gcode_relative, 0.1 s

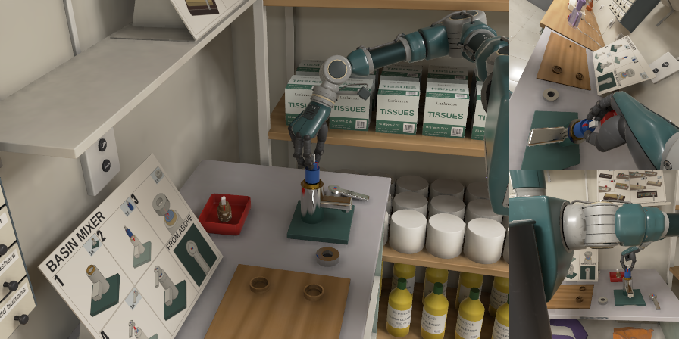R 473 -280 1061, 0 1 -100, 47 88 1, 16, tips 16 29 125, 25 61 126, 7 60 125, -10 43 55, -22 42 51. Base. Camera 209 979 1753, 27 -83 -48, -96 -28 -5

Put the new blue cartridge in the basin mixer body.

G91 G1 X-0.6 Y0.1 Z-3.0 A0.0 B0.0 C0.0 S1.7
